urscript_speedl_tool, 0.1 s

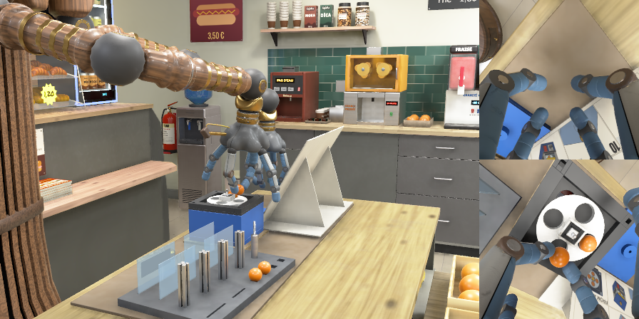R -2 333 1413, -12 99 7, 55 0 84, 23, tips 0 -22 178, 116 0 176, 0 21 178, -116 0 177. L 91 407 1797, 0 100 0, 41 1 91, 54, tips 0 36 179, 37 0 179, 0 -37 179, -36 0 179. Base. Camera 493, 0 18 98, 100 1 0

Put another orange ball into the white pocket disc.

speedl(in_tool([-0.001, -0.001, 0.014, 0.00, 0.00, 0.00]), a=5) # right
rq_move(244) # right
set_thumb([0.000, 0.000, 0.000]) # right
set_index([0.000, 0.000, 0.000]) # right
set_middle([0.000, 0.000, 0.000]) # right
set_ring([0.000, 0.000, 0.000]) # right
speedl(in_tool([0.000, 0.000, 0.000, 0.00, 0.00, 0.00]), a=5) # left
rq_move(185) # left
set_thumb([0.000, 0.000, 0.000]) # left
set_index([0.000, 0.000, 0.000]) # left
set_middle([0.000, 0.000, 0.000]) # left
set_ring([0.000, 0.000, 0.000]) # left
set_base([0.000, 0.000, 0.00])
